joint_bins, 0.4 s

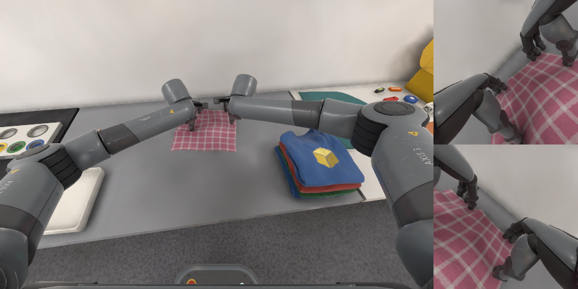R joints 75 39 -85 80 51 -51 65, 715 -56 796, 0 -1 -100, 99 14 0, 64, tips 17 7 123, 27 87 125, 6 87 124, -16 84 121. L joints 55 41 -60 88 37 -63 55, 692 96 795, 1 0 -100, -99 11 -1, 96, tips 16 10 123, 29 -101 125, 6 -105 124, -17 -100 122. Torso joints 545. Base. Head 0 50. Camera 125 0 1295, 64 0 -77, 0 -100 0

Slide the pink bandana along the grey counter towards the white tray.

127 130 128 132 126 127 130 184 128 126 128 128 129 128 128 130 128 128 130 128 126 130 128 134 126 126 130 255 128 129 127 128 125 127 128 124 128 128 124 127 128 128 128 128 128 128
